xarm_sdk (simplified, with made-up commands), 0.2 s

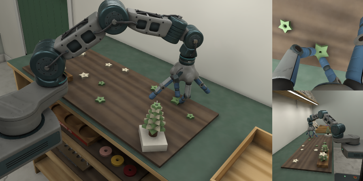R 605 -268 37, 0 0 -100, 53 85 0, 20, tips 0 -19 158, 124 0 138, 0 20 157, -124 0 139. Base. Camera -202 -710 639, 64 54 -54, 67 -74 6
arm.set_servo_cartesian([605.4, -267.5, 37.1, -180.0, -0.3, 147.8])
arm.set_gripper_position(104)
arm.move_thumb(0.0, -19.0, 157.6)
arm.move_index(123.6, 0.0, 138.3)
arm.move_middle(0.0, 19.6, 157.4)
arm.move_ring(-123.6, 0.0, 138.5)
base.move(0.0, 0.0, 0.0)

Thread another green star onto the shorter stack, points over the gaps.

arm.set_servo_cartesian([605.5, -267.6, 37.3, -180.0, -0.2, 147.8])
arm.set_gripper_position(55)
arm.move_thumb(0.0, -14.0, 157.6)
arm.move_index(123.8, 0.0, 138.0)
arm.move_middle(0.0, 14.6, 157.4)
arm.move_ring(-123.8, 0.0, 138.1)
